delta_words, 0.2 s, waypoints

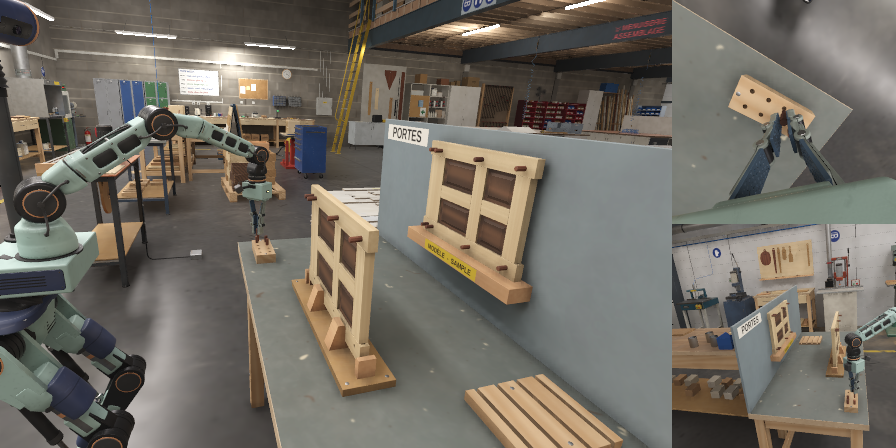R -280 462 1385, 0 100 0, -89 0 46, 12. Base. Camera 564, 1 30 95, 100 -4 0

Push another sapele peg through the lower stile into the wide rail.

R left 5 up 9 near 31 tipaway 3 ccw 2 tipright 4 close 12 B500500500
